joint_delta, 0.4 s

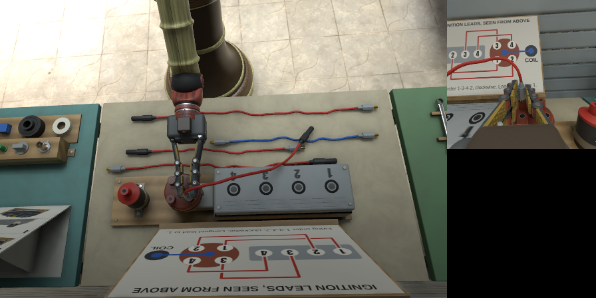R joints 13 43 82 20 4 -52 -2, 863 -210 170, 96 -28 -6, -28 -96 -1, 17. Torso joints 440. Camera 1055 -133 882, -34 4 -94, 31 95 -7

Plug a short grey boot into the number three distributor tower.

R500540478487500500500483
